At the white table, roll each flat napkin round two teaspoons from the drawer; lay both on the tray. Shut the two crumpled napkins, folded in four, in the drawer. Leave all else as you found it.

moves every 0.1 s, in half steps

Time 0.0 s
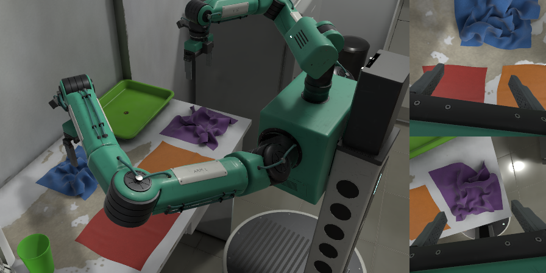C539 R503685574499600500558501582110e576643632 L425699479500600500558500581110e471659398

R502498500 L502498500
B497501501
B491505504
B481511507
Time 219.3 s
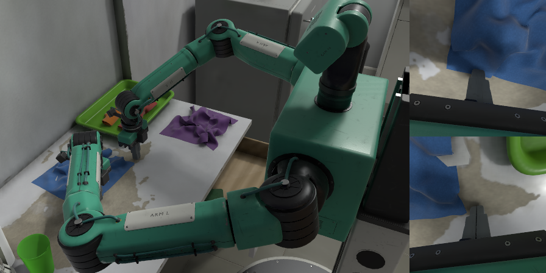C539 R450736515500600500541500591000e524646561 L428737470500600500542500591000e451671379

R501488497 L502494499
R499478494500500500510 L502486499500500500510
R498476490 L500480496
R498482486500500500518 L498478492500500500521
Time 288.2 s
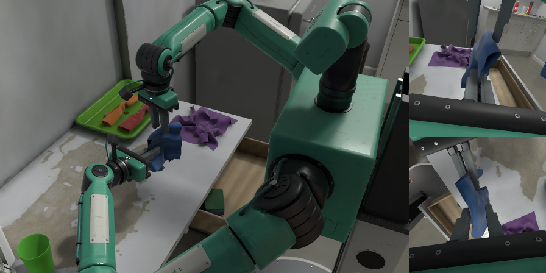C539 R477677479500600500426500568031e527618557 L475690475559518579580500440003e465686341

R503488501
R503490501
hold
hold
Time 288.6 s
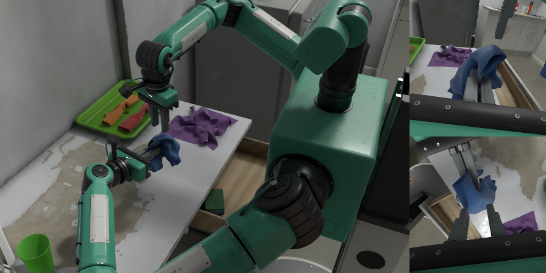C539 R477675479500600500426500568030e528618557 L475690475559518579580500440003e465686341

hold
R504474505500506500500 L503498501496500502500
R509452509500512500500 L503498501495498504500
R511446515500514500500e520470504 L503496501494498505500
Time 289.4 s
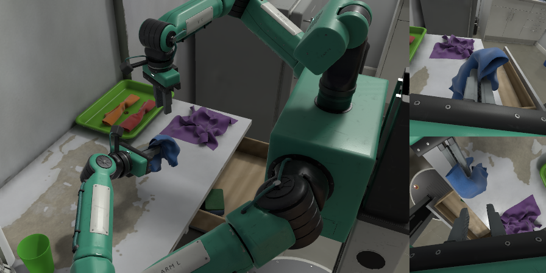C539 R480664485500600500438500578030e535611562 L475690475556530577581500441003e462678342

R522482576500530500500 L503494501475498518500
R522486585500530500500 L503492501475498518500
R521488587500532500500e558502544 L504492500473498519500
R518492586502532499500e558502539 L504492500473498519500
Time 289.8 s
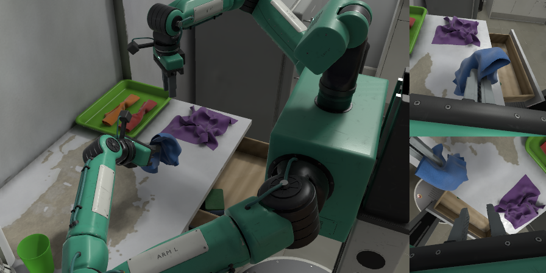C539 R483661503500600499460501592030e547612572 L475689475549553569582500443003e458666344

R516494581502530499500e551506534 L504492500475496518500
R512498574500530500500e545510530 L504494500474492516500
R510498568500532500503 L504492500474488516500
R508500565500532500500 L506492499474486514500
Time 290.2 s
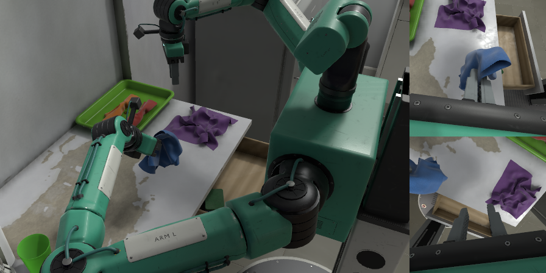C539 R485660519500600499482501598033e557613579 L476688476538570560585499447003e455655349

R508504565503532501500 L506492499475486514500e490446531
R505506564503532501500 L507494501475486514500e491444537
R503506563500532500503 L506494499474486514500
R502510561500532500500 L508492498474486514500
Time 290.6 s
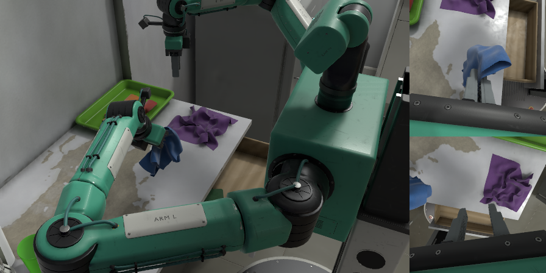C539 R486661533500600500506500600036e564615583 L477687476525584549590499456003e453643356

R499512560500530500500 L508492498475486512500
R498514558502530499500 L510494498475486512500
R496516557502532499504 L508494498475486512500
R495518555500532500500e512510508 L509494500476482509500
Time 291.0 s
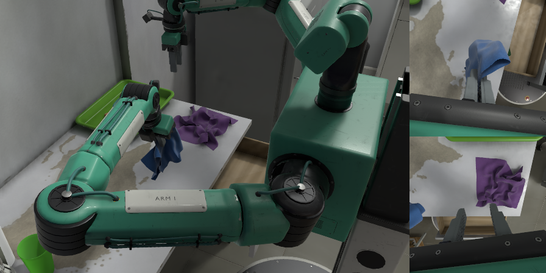C539 R485664544501600500525500597041e569618586 L478686476514592536594499465003e452634365

R495518551500530500500e511506506 L511494499476476505500
R496510530501518502500 L512496497475472503500
L510496498475472503500e507460552
R501500497 L510494498477472502500e507464549
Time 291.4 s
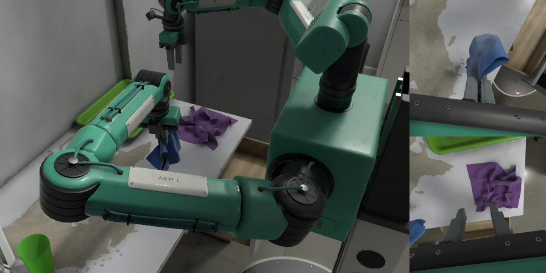C539 R484667553500600499541501591040e571619587 L480685476505598518599497485003e452625376

R501498497502500499500 L512494497477472502500e509466549
L512496497477472502500
L512496497477472502500
L513496494477474502500
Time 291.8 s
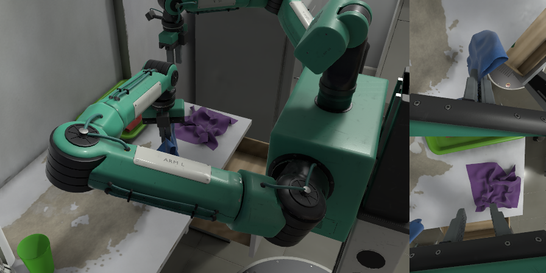C539 R483667553500600500541500591040e570619587 L482685476502600502600498506003e454618386

L512498492477472502500
L510498493485468500500
L511498495493464499500
L511500495497464499500
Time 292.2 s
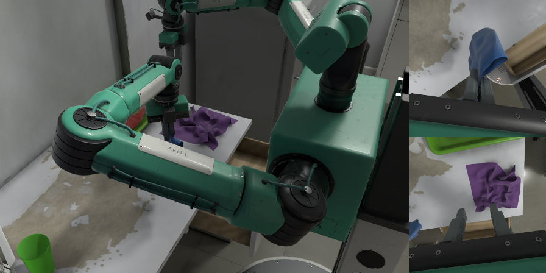C539 R484667553500600500541500591040e570619587 L484685475503600491596500529003e456615391

L511500495498464496500e503492501
L511500495498462496500
L511500495497462499500
L511500495497464499500
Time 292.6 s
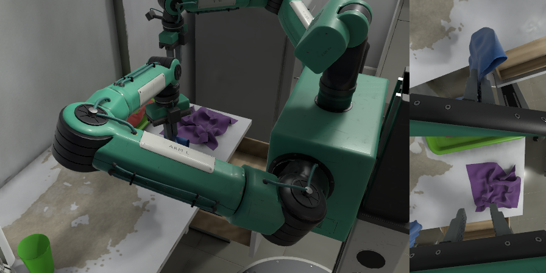C539 R484667553500600500541500591040e570619587 L487685474507599490584499554003e456613391

L511500495498464496500
L512502492498462496500
L512504492497462499500
L511504495497464499500e504492498
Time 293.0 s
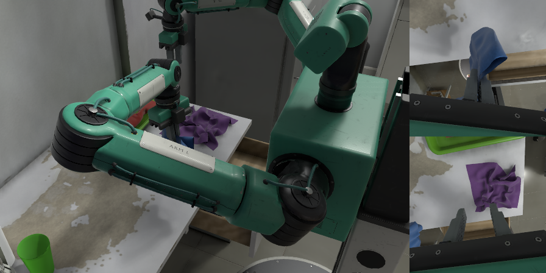C539 R483667553500600500541500591040e570619587 L489686473511599491567499575003e457613390

L512504497497464497500e504492498
L511504495497464497500
L511504495499466498500
L506502495499478498500
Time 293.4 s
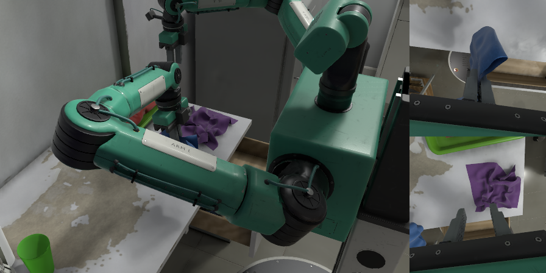C539 R484667553500600500541500591040e570619587 L491687473515599492545500589003e457611390

hold
L501498497500498500500
hold
hold
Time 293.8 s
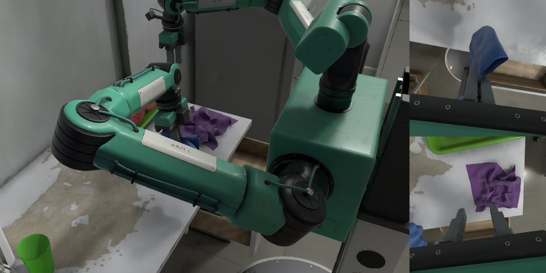C539 R483667553500600500541500591040e570619587 L491687473516598493541500591003e457611389

hold
hold
R500498496 L500500496
hold
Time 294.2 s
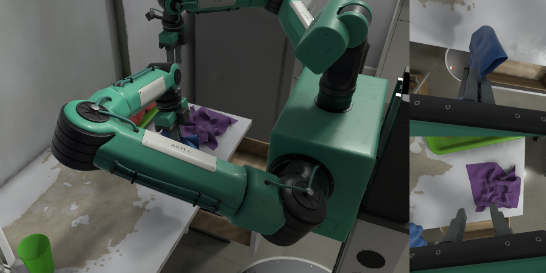C539 R483667553500600500541500591040e570619587 L491687473516598493542500591003e457611389

R502498495
hold
L501498497
hold
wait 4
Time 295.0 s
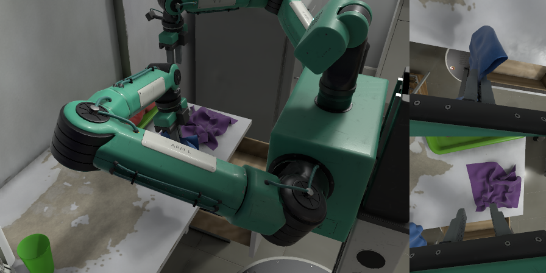C539 R484667553500600500541500591040e570619587 L491687473516598493542500591003e457611389

B499498500
B497492500
B492481500
B487469500
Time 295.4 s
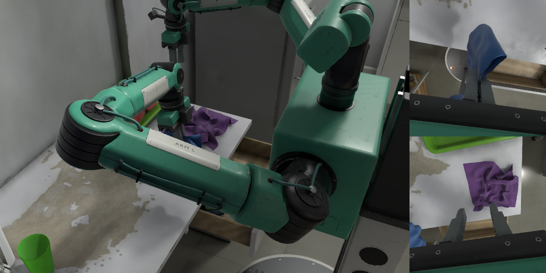C539 R487667556501600500541499591040e573619589 L494687476516598493542499591003e460611392

B483458501
R507498506 B480450501
B477444500
B476440500
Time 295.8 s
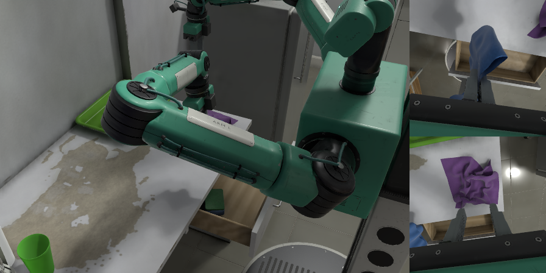C539 R504667573501600500541500591040e589619604 L512687492516598493542500591003e476611406

B475438501
B475439501
B476442500
B479448500
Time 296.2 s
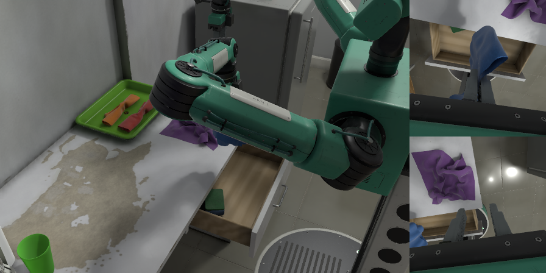C539 R524667592500600500541500591040e608619623 L531687511516598493541500591003e495611425

B482454500
B485464500
B490475500
B495487500
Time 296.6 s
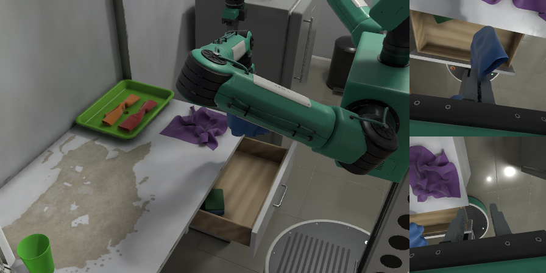C539 R534667602500600500541500591040e620619635 L542687522516598493541500591003e508611437

hold
R497498495
hold
hold
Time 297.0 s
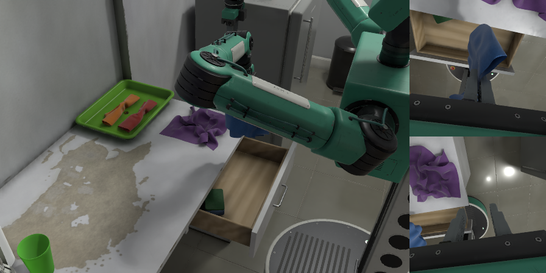C539 R534667601501600500541500591040e620619636 L541687521516598493541500591003e508611438

hold
hold
hold
hold
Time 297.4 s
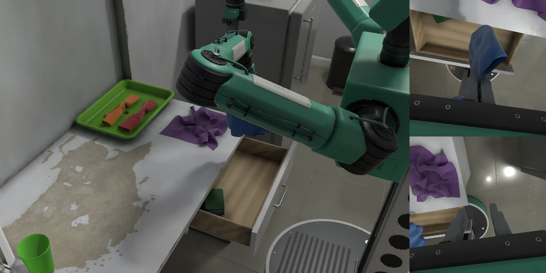C539 R534667602500600500541500591040e621619636 L542687522516598493541500591003e508611438

hold
hold
hold
hold
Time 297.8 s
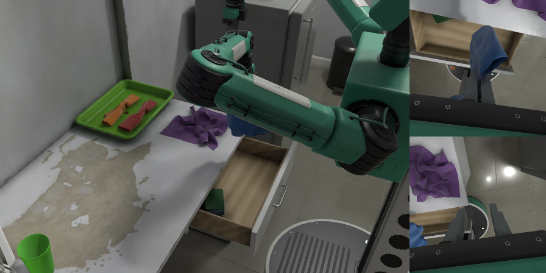C539 R534667602500600500541500591040e621619636 L542687522516598493541500591003e508611438

hold
hold
hold
hold
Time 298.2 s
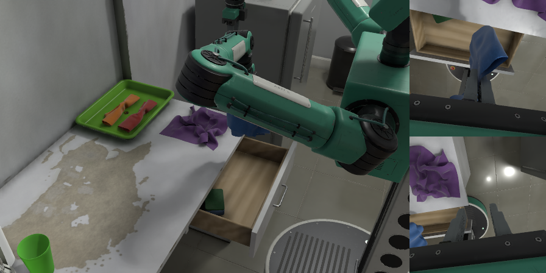C539 R534667602500600500541500591040e621619636 L542687522516598493541500591003e508611438

hold
hold
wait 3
L524512520501500502500
L545526541502500504500
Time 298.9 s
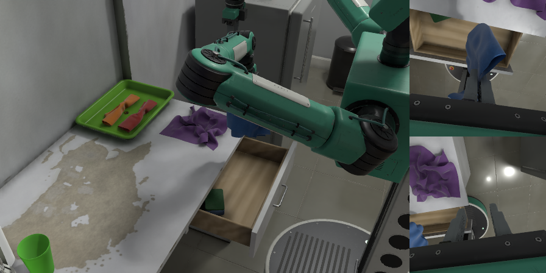C539 R534667601500600500541500591040e621619636 L545689524515599493541500591003e508611440

L555536552502500504500
L551538549503500503500
L546540543503500503500e513510567
L541542536
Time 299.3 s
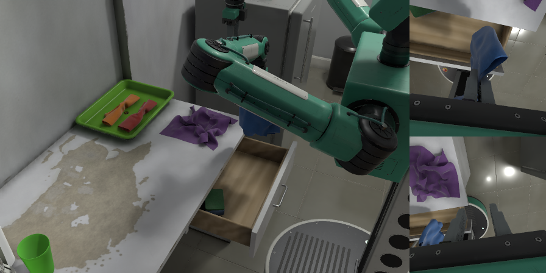C539 R534667602500600500541500591040e621619636 L555698535513599494541500591003e511613455

L535544532503500503500
L529546531503500503500
L523550527
L522554523501498502500
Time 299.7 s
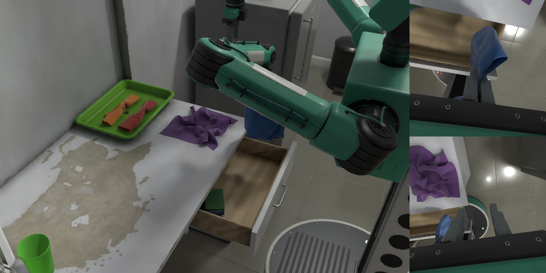C539 R534667602500600500541500591040e621619636 L560708541511599495541500591003e513618467

L518562520
L515564519e508536542
L515566517e509536540
L513564514
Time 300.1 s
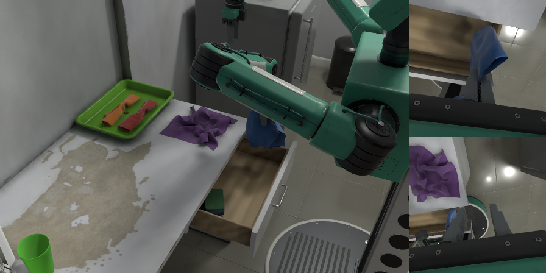C539 R534667602500600500541500591040e621619636 L564722546511599495541500591003e514625476

L510560508
L506554504
L503544501
L501538497
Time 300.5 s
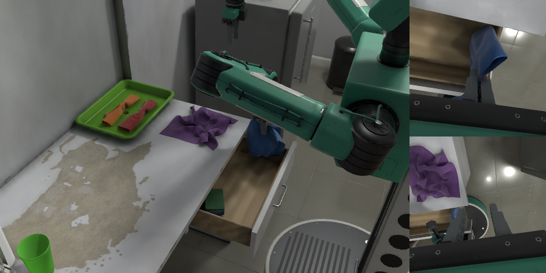C539 R534667602500600500541500591040e621619636 L564733547511599495541500591003e515633480

L499534494
L498532492e501516506
L498530490
L495528489
